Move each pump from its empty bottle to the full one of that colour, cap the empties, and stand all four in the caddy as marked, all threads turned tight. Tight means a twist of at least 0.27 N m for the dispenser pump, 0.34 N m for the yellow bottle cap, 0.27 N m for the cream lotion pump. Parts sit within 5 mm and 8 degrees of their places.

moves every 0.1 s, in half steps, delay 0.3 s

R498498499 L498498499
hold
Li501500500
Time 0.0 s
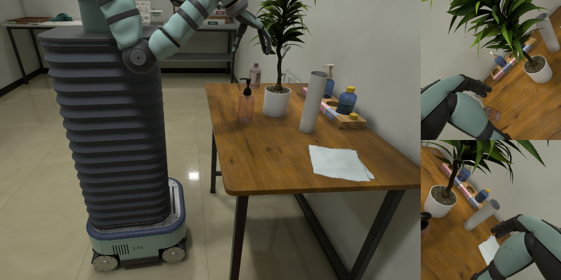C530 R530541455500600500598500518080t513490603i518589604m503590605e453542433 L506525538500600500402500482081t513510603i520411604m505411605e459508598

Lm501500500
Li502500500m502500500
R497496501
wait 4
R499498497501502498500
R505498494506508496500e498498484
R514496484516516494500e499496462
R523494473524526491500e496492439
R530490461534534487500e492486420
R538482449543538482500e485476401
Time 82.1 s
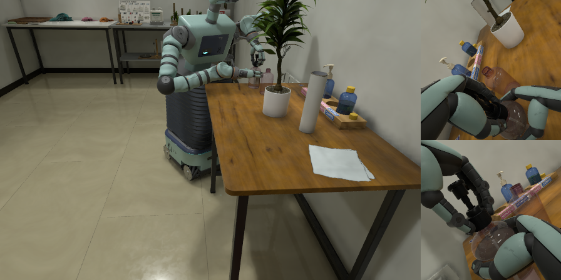C530 R560597597568520570572499430034t516518603i520565603m505563605e446603558 L557583593500600500447500585022t513478604i520443605m506443605e607528653

L499498502500596500500
L500498500499596502500e520562533
L500498500499594502500
L500498500500594500500
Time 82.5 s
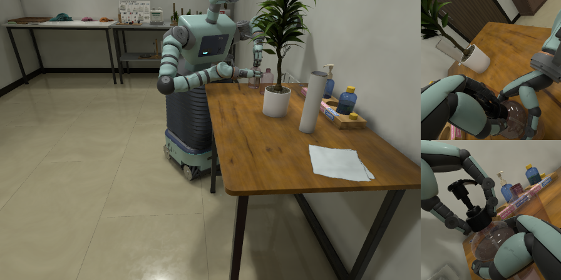C530 R560597597568521570572499430034t516518603i520565603m505563605e446603558 L557583594501600501507499600022t513478604i520443605m506443605e617543665

L500498500500596500500
L500498500500596500500
L500498500500594500500
L497498501500588500500t500490497i499506498m500505498
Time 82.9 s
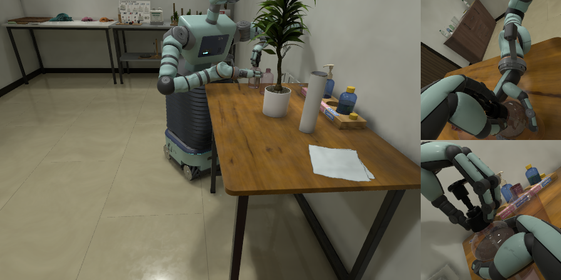C530 R560597597568521570572499430034t516518603i520565603m505563605e446603558 L557583593501600500572500570022t513478604i520443605m506443605e617553664

L497498501500554500500t500497499i500502499m500502499
L499498502500514500500t500501500i500499500m500499500
L501498503501494498500i500498500m500498500
L499498502501482498500t500501500i500498500m500498500
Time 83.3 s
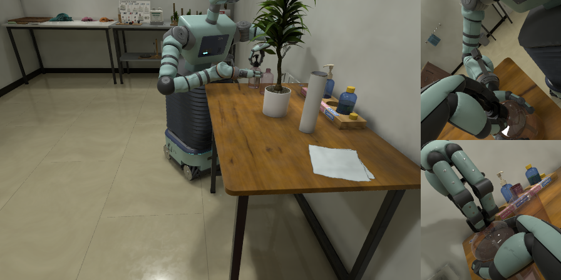C530 R560597597568520570572499430034t516518603i520565603m505563605e446603558 L557583593500600500599501510022t513478604i520443605m506443605e613557654

L500498500500452500500t500502500i500497500m500497500
L502498501500422500500t500505500i500495500m500495500
L501498503500412500500
L499498502500410500500
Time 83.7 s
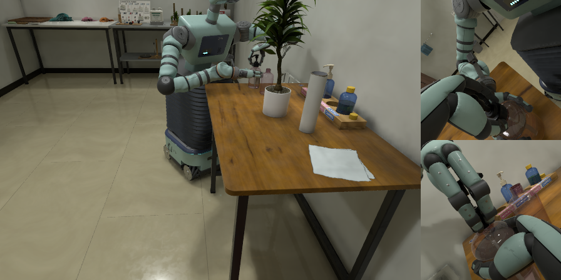C530 R560597597568520570572499430034t516518603i520565603m505563605e446603558 L557583593500600500598500520027t513480604i521441605m506441605e615556658

L500498500497408501500e504466526
L500498500497408501500
L499498502500408500500
L499498502500408500500t499500500
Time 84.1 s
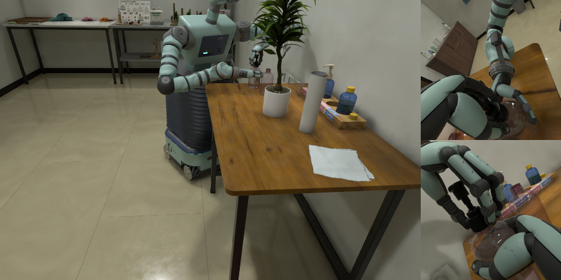C530 R560597597568520570572499430034t516518603i520565603m505563605e446603558 L557583593501600501564499576036t513485604i520436605m506436605e618549667

L498496499498408499500
L498496499500408500500t500497500i499502500m500502500
L500498500500408500500t500491500i499508500m500508500
L500498500499416497500t500488500i500511500m500511500
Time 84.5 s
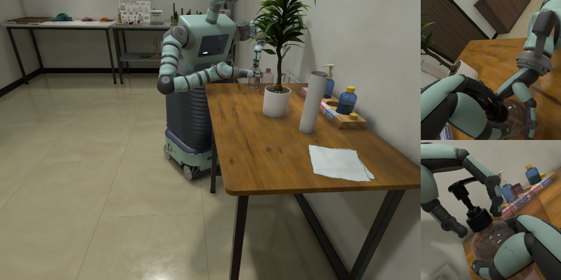C530 R560597597568520570572499430034t516518603i520565603m505563605e446603558 L557583594500600501499499600036t513485604i520436605m506436605e614538662

L499496502499448497500i500510500m500510500
L501496503501482498500t501497499i500498500m500499500
Lt502491497i499500499m499501498
L499498502501506498500t503486495i499503498m499504497
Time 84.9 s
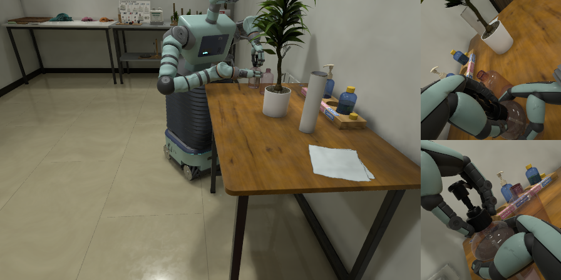C530 R560597597568520570572499430034t516518603i520565603m505563605e446603558 L557583593500600499437500578023t511479605i520444606m506444606e605525651

L500498500500540500500t502487496
L500498500502576501500t502486496i499508498m500507498
L502498501500592500500
L502498501499596502500
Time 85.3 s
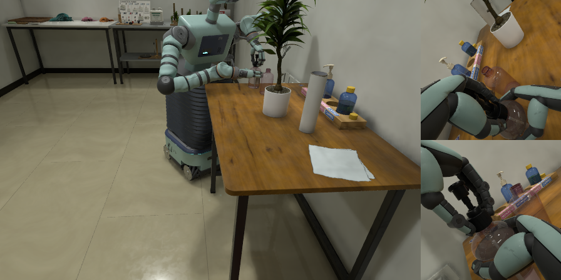C530 R560597597568520570572499430034t516518603i520565603m505563605e446603558 L556583594500600500442500581022t513477604i520442605m505443605e607528653

L500498500499596502500
L500498500499594502500
L500498500500594500500e511554514
L500498500498596499500
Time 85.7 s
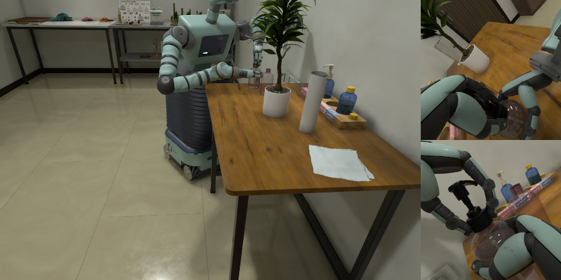C530 R560597597568521570572499430033t516518603i520565603m505563605e446603558 L557583594500600501507499600022t513477604i520443605m505443605e617543665

L500498500499596502500
L499498502500594500500
L499498502500594500500
L497498501500588500500t500489497i499505499m500505498
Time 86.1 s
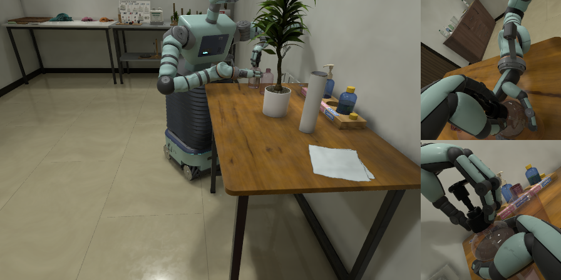C530 R560597597568521570572499430033t516518603i520565603m505563605e446603558 L557583593500600500572500569022t513477604i520443605m505444605e617553665

L497498501500554500500t500496500i500502500m500502500
Lt500501500i500499500m500499500
L499496502501500498500t500501500
Lt500501500i500498500m500498500
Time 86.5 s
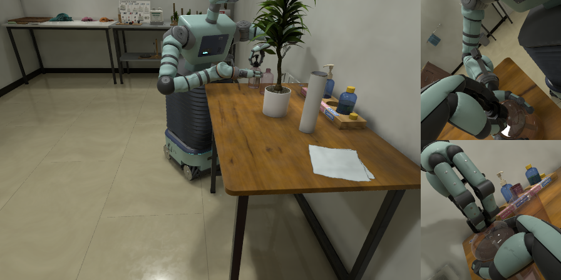C530 R560597597569520570572499430033t516518603i520565603m505563605e446603558 L557584593499600500599501510022t513478604i520443605m505444605e613557655

Lt500501500i500497500m500497500
Lt500504500i500495500m500495500
Lt500505500i500497500
Lt500504500i500498500
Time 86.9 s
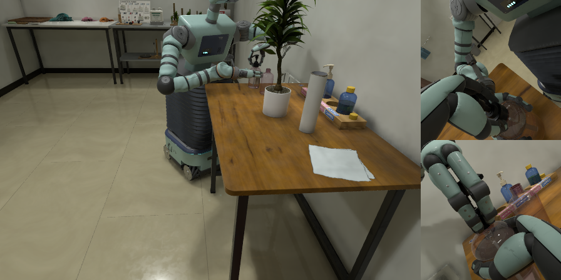C530 R560597597568520570572499430033t516518603i520565603m505563605e446603558 L557583593500600500600500508026t513480605i520441605m505442605e613557654

hold
L502500501500494500500i500499500
L502500501500482500500m500499500
L499498502500452500500
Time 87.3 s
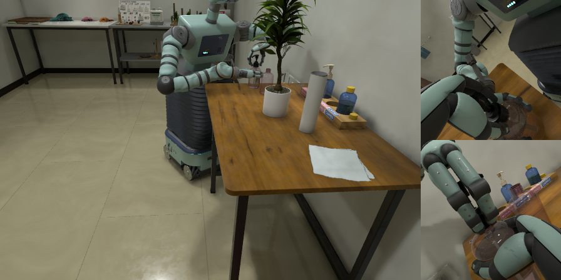C530 R560597597568520570572499430033t516518603i520565603m505563605e446603558 L557583593500600500600500508035t513485605i520437605m505437605e613557654

L499498502500420500500
L501498503498408499500
L502496501498406499500
L500496500499404502500
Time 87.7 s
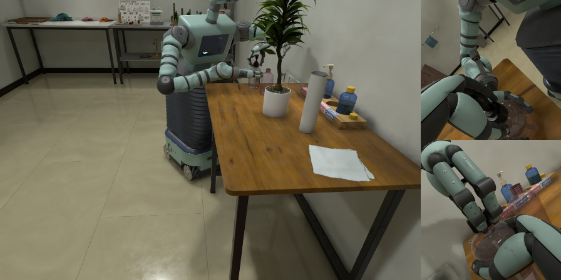C530 R560597597568520570572499430033t516518603i520565603m505563605e446603558 L557584593500600501594499535036t513485605i520437605m505436605e616555661

L497498501499404502500
L499498502497406501500e490462487
L500496500498406499500
L498498499500406500500
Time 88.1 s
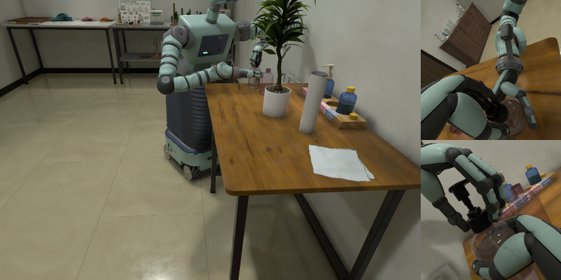C530 R560597597568520570572499430033t516518603i520565603m505563605e446603558 L557584594500600501547499588036t513485605i520437605m505436605e617545667

L498496499500404500500
L500496500500404500500
L500496500499412497500
L500496500500446496500
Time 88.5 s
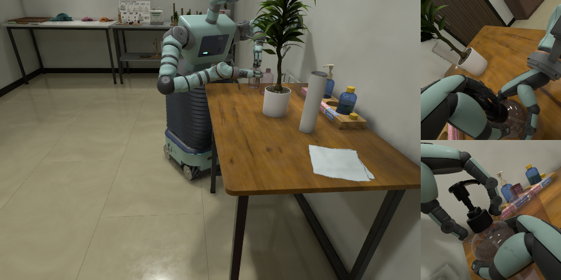C530 R560597597568520570572499430033t516518603i520565603m505563605e446603558 L557584594499600500476499597036t513485605i520437605m505436605e611534657

L499496502501482498500
L501498503
hold
hold
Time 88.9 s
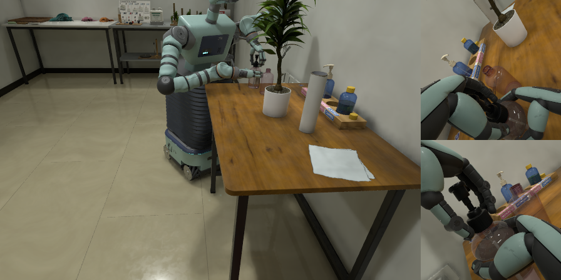C530 R560597597568520570572499430033t516518603i520565603m505563605e446603558 L557583593500600499431501573036t513485605i520437605m505436605e603523649

hold
Lt500494500i500505500m500505500
Lt500488500i500511500m500511500
Lt500488500i500511500m500512500
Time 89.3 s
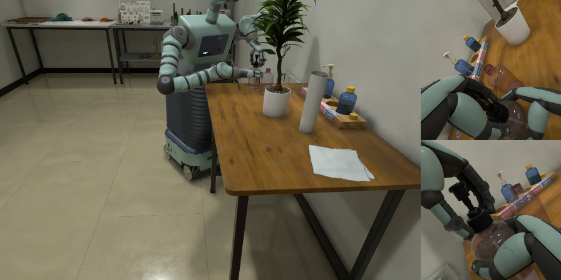C530 R560597597568520570572499430033t516518603i520565603m505563605e446603558 L557583593500600500431500573036t513485605i520437605m505436605e603523649

Lt500496499i500501500m500501499
Lt502483494i499505498m500504497
Lt503474489i498510496m500509495
Lt502476491
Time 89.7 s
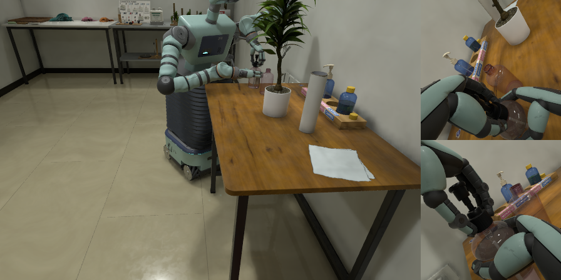C530 R560597597568520570572499430033t516518603i520565603m505563605e446603558 L557583593500600500431500573023t513479605i521444606m505444606e602523649

Lt502474489i498512496m500511495
Lt503471487i498514495m500513494
Lt504468485i498516495m499514494
L500498500500514500500
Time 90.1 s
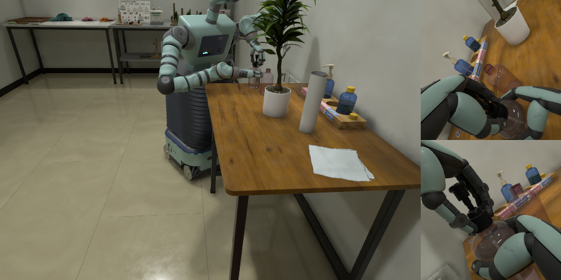C530 R560597597568520570572499430033t516518603i520565603m505563605e446603558 L557583594500600500431500573021t513477604i520443605m505443604e602523649

L500498500500540500500
L502498501500558500500t503469485i497516494
L502498501500562500500
L503498499500564500500
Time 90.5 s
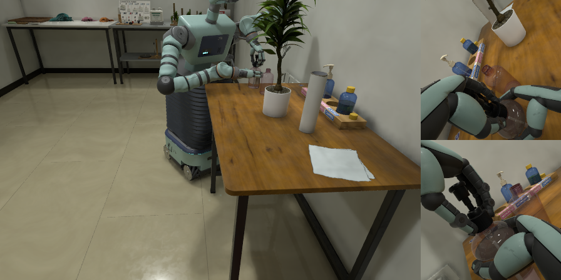C530 R560597597568520570572499430033t516518603i520565603m505563605e446603558 L556584594500600500442500582020t513476604i521443605m504444604e606526652

L500498500500566500500
L500498500499568502500
L500500500499568502500
L500500500499568502500
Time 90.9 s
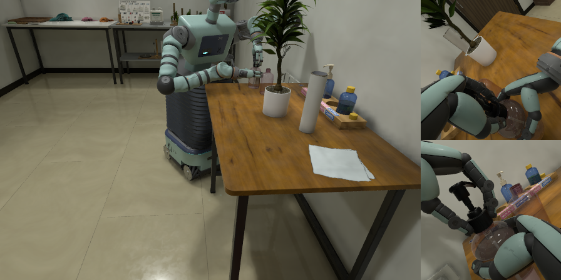C530 R560597597568521570572499430033t516518603i520565603m505563605e446603558 L557584594501600500488500599020t513476604i520443605m503444604e614538661

L500500500500568500500
L498500499500568500500
L497500501500570500500t498470486i498518494
L496500500500554500500
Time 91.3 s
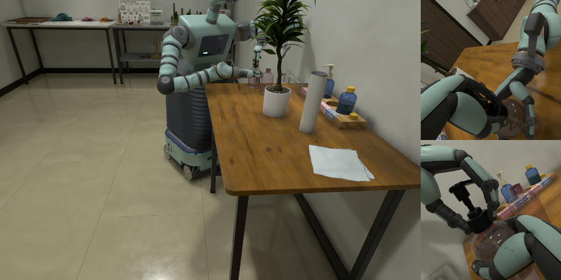C530 R560597597569521570571499430033t516518603i520565603m505563605e446603558 L557584594500600500544500590019t518475604i519442605m503445604e618546667

L495500502502526501500t493471486m502511495
L494498504502508501500t491470485
hold
Lt491470485i499519493
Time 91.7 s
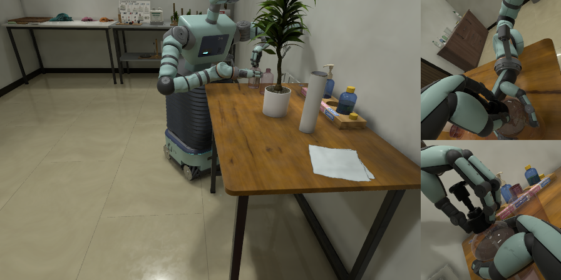C530 R560597597569521569571499430033t516518603i520565603m505563605e446604558 L557584593500600499569500573018t521475603i519441605m502447604e618551667

L495500502502514501500
L495500502502536501500t490471486
L494500504500540500500
Lt489471486m503510495
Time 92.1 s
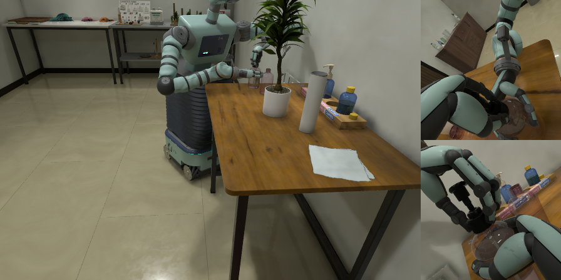C530 R560597597569521569571499429033t516518603i520565603m505563605e446604558 L557584593500600499572501570018t520475603i519441605m502446604e618551666

L494500504503508499500
Lt487471485
hold
Rt502542481i497475494m499484494 L495500506502482501500t485474488i498517495m502507497
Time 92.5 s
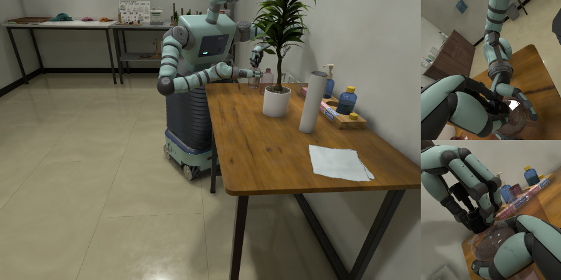C530 R560597597570520569570499429033t516518603i520565603m505562605e446604559 L557584593500600499582501557018t520475604i520441605m503447604e617553664

Rt501536487i498480497m499486495 L495500506503446499500t487476489i499515495m502506497
Rt500532490i498482498m499488496 L495500506503442499500t494488496i499508498m501504498
Rt499529491i499484498m499489496 L497500503502468501500t505500500i499500500m499502500
Rt499527493i498485499m499490497 L497500501502488501500t507501500i499498500m499501500
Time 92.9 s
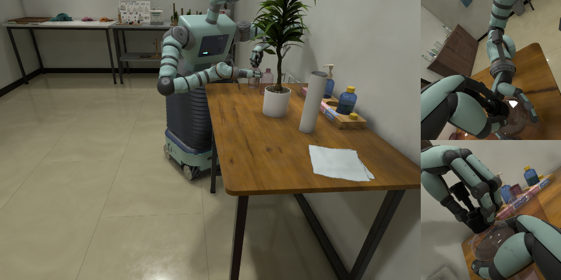C530 R560597597570521569570498429033t517517603i519565603m505562605e446604559 L557584593500600499569500573020t512475603i520441605m504445604e618550667

Rt499526493i498486499 L497500501500490500500t506501500i500498500
Rt499525494 L498498504500474500500t504500499i500497500m500499499
Rt498524494i499486499m499491497 L498498504503446499500t503501499i500497500m500498499
Ri499487499 L499498502503428499500t500507500i500495500m501494500
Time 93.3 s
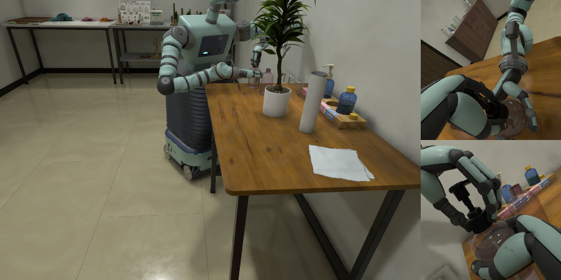C530 R560597597569520569571499430035t517517603i519567604m505563606e446604558 L557584593500600499555501584024t515479604i520440605m503444604e618548668

Rt498523495 L500496500500424500500t497506501i500497500m501493501
R500504500t499512498i499493500m500495499 L500496500498424499500t495496501i500505500m502497501
R502502501t501500500i500499500m500499500 L500496500498424499500t496489501i500511501m501498501
R502498501t500499500i500501500m500501500 L498494499498440499500i500511500
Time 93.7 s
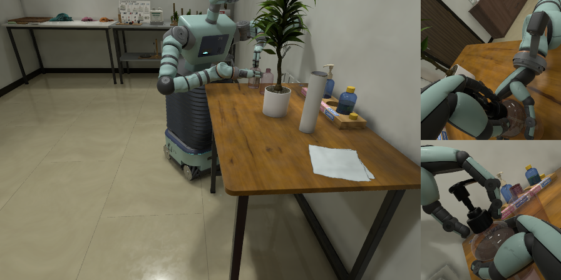C530 R560597597569520570571499430035t516517603i519567604m504563606e446603558 L557584594500600501509499600034t516483604i520435605m504438604e616541665

R499496502i500501500m500502500 L497494501501472498500t499500500i500505500
R498494504t500499500i500502500m500502500 Lt502492497i499501499m500504499
Rt500499500i500502500m500502499 L498498504500500500500t504483494i499505498m500508498
Rt499492501i499508501m500511499 Lt504478492i499508497m500510497
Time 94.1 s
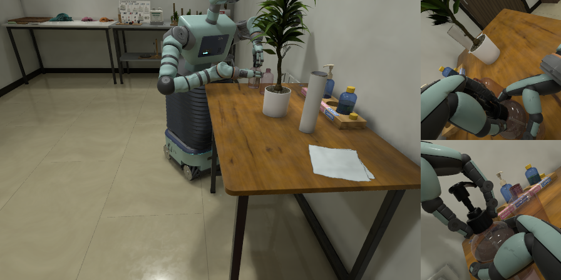C530 R560597597568521570572499430041t516513603i519569604m505565606e446603557 L557583593500600500468500595027t511479605i520443606m505436605e611532658

Rt497484501i499515501m499516499 L499496502t504481493i499511496m500506498
R499498502t497480500i499517499m499518500 L499494502t503481493i498513496m500507498
Rt498487500i499516496m499511500 L499488502t503482494
R489498491i499510496e489484491 L502476501
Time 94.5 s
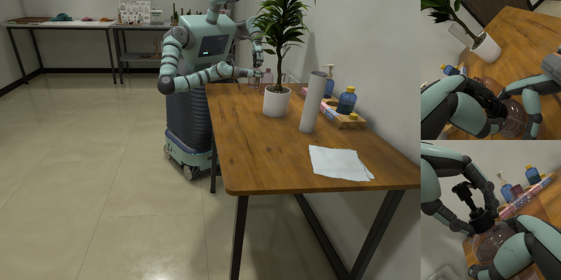C530 R560596597568521570572500430059t515505604i518579605m505575605e446603557 L557583593500600500468500595021t513475603i520441605m505441604e611532657

R470498474i500500501 L504458500
R454498455i500494503 L522454499500496500500
R443498442i500492503 L553468495500488500500
R431498439500496500500 L578480491500482500500
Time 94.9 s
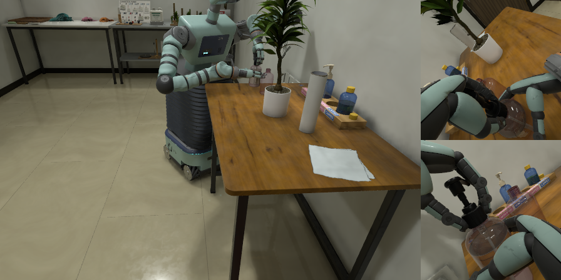C530 R557596594568521570572500430080t513492604i517594602m504585605e442599556 L558579593500600500468500595021t513475604i520441605m505442604e611530659

R419500442500486500500 L593486489500480500500
R414498448500480500500 L595488488500480500500
R414494453500476500500 L595488488499478497500
R416494458500476500500e468386499 L595488483499478497500
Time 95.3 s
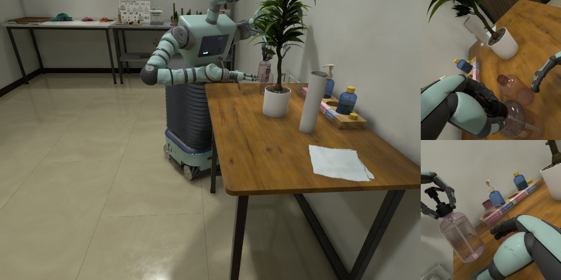C530 R542597581565521573575500433080t513493604i517586605m504586605e424583552 L573574591499600500457500590021t514475604i520441605m505442604e614530668

R422496463500478500500e474426508 L594488476500478500500
R432498470502478501500 L589488467500478500500
R442498474502480501500 L586488459499478497500
R451498478500484500500 L579490454499480497500
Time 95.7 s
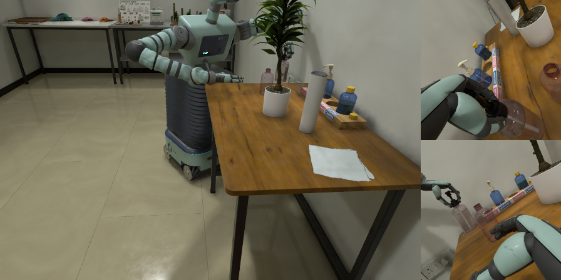C530 R523596572553521582584499446080t513492604i517586605m504586605e414559553 L595572587499600500442499582021t514475604i520441605m505442604e616532673

R460498482500486500500 L572490451499480497500
R474498490500490500500 L564488454499482497500t501481494m500505499
R490498498 L557488460499484497500
L550490466496486498500
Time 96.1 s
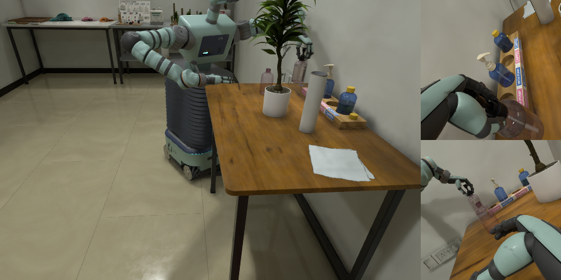C530 R512596566542520588590500457080t513492604i517586605m504586605e410553555 L613570576499600501430499571021t514475604i520441605m505442604e615534666

L542492469496488498500
L536492474499490497500
L528492477499492497500
L517494486499494497500
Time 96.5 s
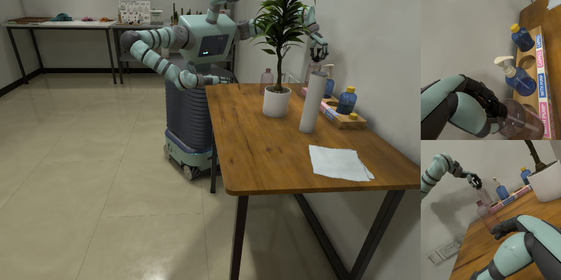C530 R510596566540520589591500459080t513492604i517586605m504586605e410553555 L625569568499600500423499563021t513475604i520441605m505441605e612535657

L506494496
hold
L497494503498500499500
hold
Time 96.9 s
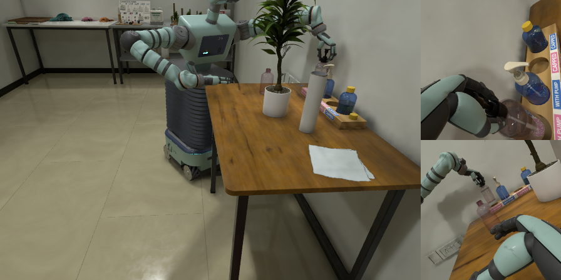C530 R510596566540520589591500459080t513492604i517586605m504586605e410553555 L630569564500600501420500560021t513475604i520441605m505441605e610536653

L499496502
hold
hold
hold
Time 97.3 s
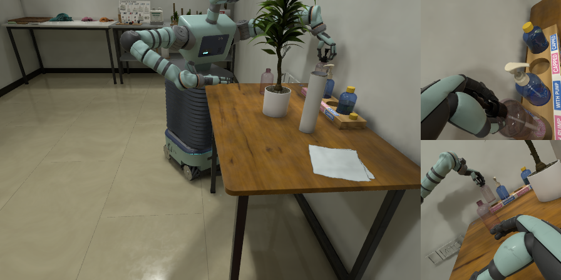C530 R510596566540520589591500459080t513492604i517586605m504586605e410553555 L630569564500600500420500560021t513475604i520441605m505441605e610536653

hold
hold
L498502505
L499510508
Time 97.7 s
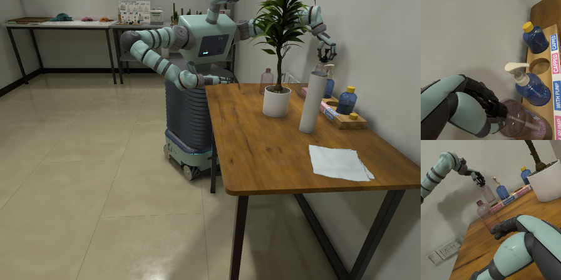C530 R510596566540520589591500459080t513492604i517586605m504586605e410553555 L630569564500600500420500560021t513475604i520441605m505441605e610536653

L499512508
L499514508
L499516506
L498518504
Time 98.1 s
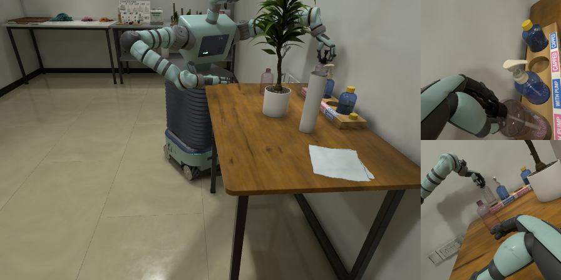C530 R510596566540520589591500459080t513492604i517586605m504586605e410553555 L630571565500600500420500560021t513475604i520441605m505441605e611537654

L498518504
L498520504
L498518504m500507498
R499498502 L498522504
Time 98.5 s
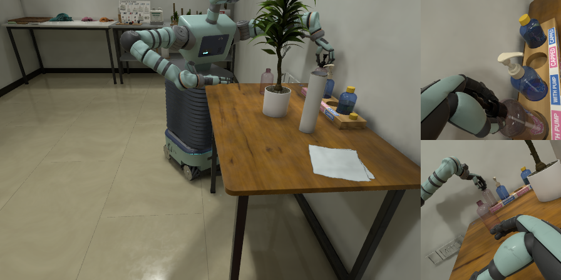C530 R510596566540520589591500459080t513492604i517586605m504586605e410553555 L629576565500600500420500560021t513475604i520441605m505441605e612539655

L497528501
L496532498i499513497
hold
hold
